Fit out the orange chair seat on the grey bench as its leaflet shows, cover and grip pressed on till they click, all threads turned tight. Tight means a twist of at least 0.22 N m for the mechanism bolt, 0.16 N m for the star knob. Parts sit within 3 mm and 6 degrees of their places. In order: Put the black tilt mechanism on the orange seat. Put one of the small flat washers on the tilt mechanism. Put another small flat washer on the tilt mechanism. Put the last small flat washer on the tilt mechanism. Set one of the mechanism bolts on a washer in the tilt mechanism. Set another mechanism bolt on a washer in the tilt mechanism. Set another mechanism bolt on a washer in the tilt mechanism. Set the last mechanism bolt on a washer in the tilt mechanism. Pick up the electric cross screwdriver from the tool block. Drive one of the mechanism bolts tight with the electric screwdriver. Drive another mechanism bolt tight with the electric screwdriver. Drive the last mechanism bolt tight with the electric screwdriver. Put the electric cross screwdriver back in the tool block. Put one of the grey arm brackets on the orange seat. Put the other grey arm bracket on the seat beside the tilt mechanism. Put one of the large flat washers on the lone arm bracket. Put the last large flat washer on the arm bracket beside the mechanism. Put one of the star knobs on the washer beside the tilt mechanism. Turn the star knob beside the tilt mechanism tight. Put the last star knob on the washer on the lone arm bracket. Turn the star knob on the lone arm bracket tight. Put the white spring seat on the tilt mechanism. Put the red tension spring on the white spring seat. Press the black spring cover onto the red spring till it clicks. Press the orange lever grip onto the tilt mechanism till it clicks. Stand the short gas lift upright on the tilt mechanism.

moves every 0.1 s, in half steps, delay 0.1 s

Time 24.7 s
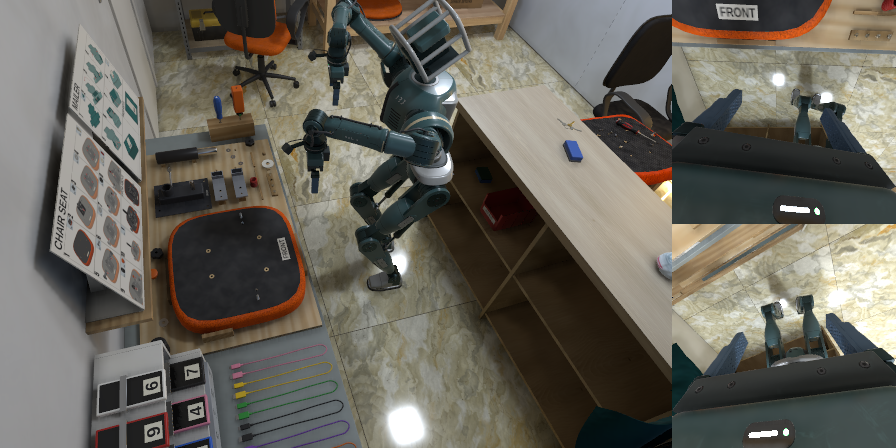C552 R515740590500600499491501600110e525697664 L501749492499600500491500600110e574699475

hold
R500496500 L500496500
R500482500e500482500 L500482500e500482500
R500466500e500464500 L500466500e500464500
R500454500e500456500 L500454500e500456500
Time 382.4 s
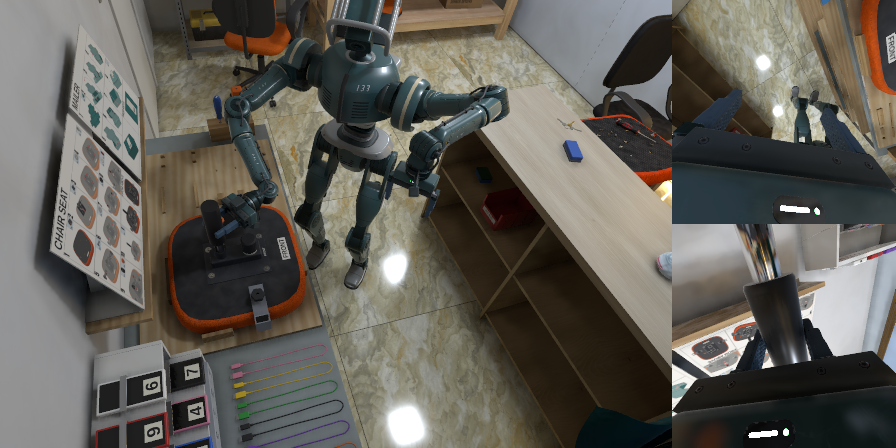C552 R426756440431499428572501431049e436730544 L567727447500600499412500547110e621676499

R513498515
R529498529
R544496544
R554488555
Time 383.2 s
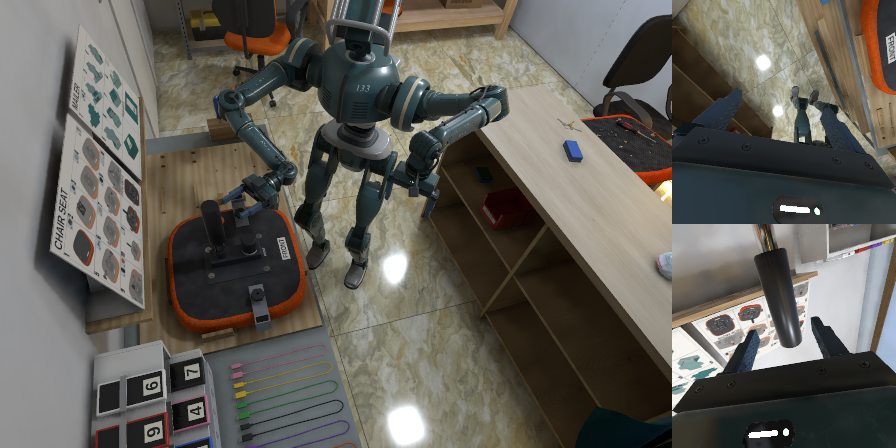C552 R442748457431500428572501431072e431726547 L567727447500600499412500547110e621676499

R535450536
R523464525
R512484511
R503494503
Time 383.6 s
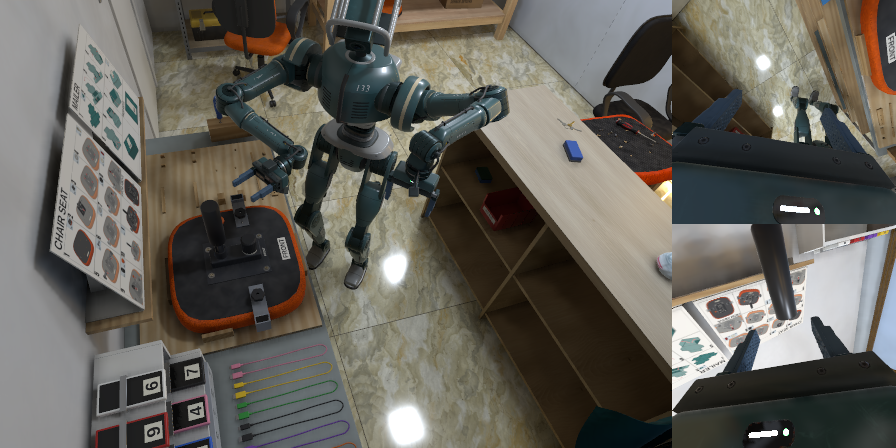C552 R448739464431500428572501431072e430721548 L567727447500600499412500547110e621676499

hold
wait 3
R500502498
hold
hold
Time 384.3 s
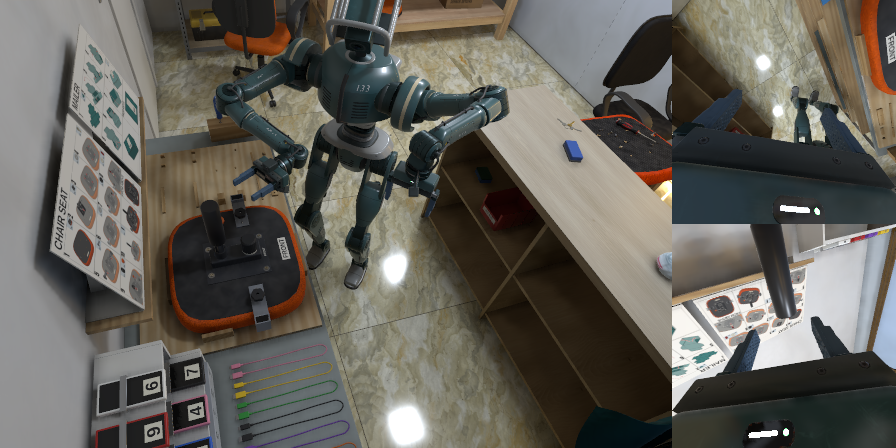C552 R449739464431500428572501431072e430720548 L567727447500600499412500547110e621676499

hold
hold
hold
hold
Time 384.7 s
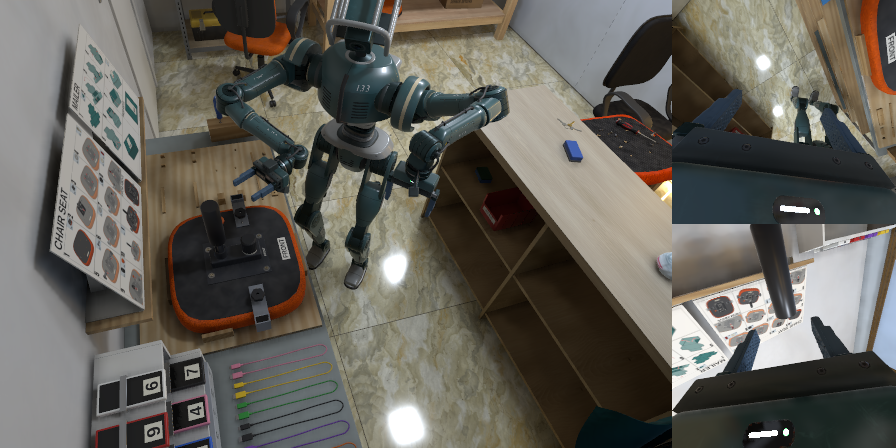C552 R449739463431500428572501431072e430721548 L567727447500600499412500547110e621676499

hold
hold
hold
hold
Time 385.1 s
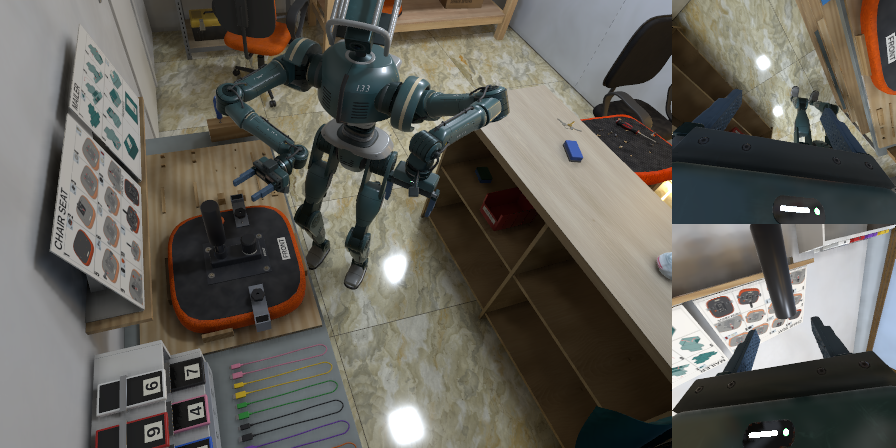C552 R449739463431500428572501431072e430721548 L567727447500600499412500547110e621676499

done
